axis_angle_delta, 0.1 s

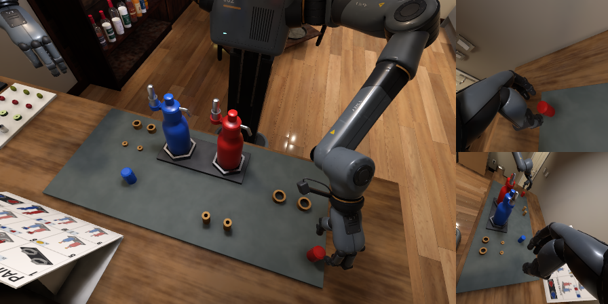R 532 -428 311, 1 1 -100, 51 86 1, 30, tips 17 24 124, 26 70 124, 6 70 125, -13 40 67. L 718 367 120, -1 0 -100, -87 -49 1, 45, tips 17 -16 123, 26 -77 125, 6 -78 125, -13 -40 67. Base. Camera 910 147 704, -54 -13 -83, -28 96 4

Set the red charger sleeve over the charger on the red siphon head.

right position: 0.1 -0.4 -0.3; rotation: -0.95 -0.21 0.25 0.2; gripper: 3.0; thumb: 0.0 0.0 0.0; index: 0.0 0.0 0.0; ring: 0.0 0.0 0.0
left position: 0.8 0.3 -1.5; rotation: 0.17 -0.20 0.96 1.6; gripper: 4.5; thumb: 0.0 0.0 0.0; index: 0.0 0.0 0.0; ring: 0.0 0.0 -0.1
base: 0.0 0.0 0.0
